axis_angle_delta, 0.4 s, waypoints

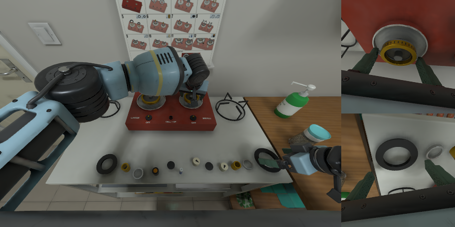R 377 -393 48, 41 14 -90, -32 95 0, 110. L 648 -103 109, 42 -12 -90, 27 96 0, 82. Base. Head 0 50. Camera 219 0 484, 64 0 -76, 0 -100 0

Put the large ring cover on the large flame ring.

right position: -0.1 0.2 -0.7; rotation: -0.01 -0.09 -1.00 4.3
left position: 0.0 0.0 0.9; rotation: 0.99 0.02 0.16 0.2; gripper: 8.2
base: 0.0 0.0 0.0
head: 0.0 -0.1
